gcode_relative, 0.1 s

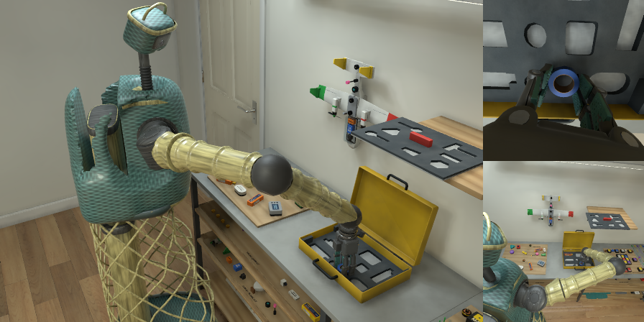R 706 -471 35, 1 -1 -100, 7 -100 1, 48. Base. Camera 81 -1703 1188, 17 87 -46, 98 -20 -2

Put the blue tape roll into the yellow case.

G91 G1 X0.0 Y0.0 Z0.0 A0.0 B0.2 C0.0 S38.8
